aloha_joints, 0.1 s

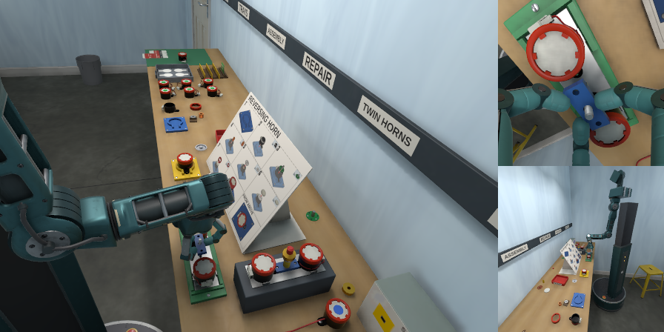R joints -55 0 92 38 -102 74, 187 268 56, 2 3 -100, 96 -27 1, 27, tips 0 -21 135, 21 12 135, -17 10 135. Torso joints 844. Base. Camera 484 -122 685, -33 72 -60, 88 47 8
[-0.955, -0.006, 1.600, 0.671, -1.777, 1.299, 0.18, 0.000, -0.021, 0.135, 0.021, 0.012, 0.135, -0.017, 0.010, 0.135, 0.844, 0.000, 0.000, 0.000]

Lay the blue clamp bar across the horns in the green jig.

[-0.954, -0.003, 1.575, 0.668, -1.759, 1.284, 0.08, 0.000, -0.018, 0.133, 0.013, 0.007, 0.132, -0.012, 0.007, 0.132, 0.844, 0.000, 0.000, 0.000]
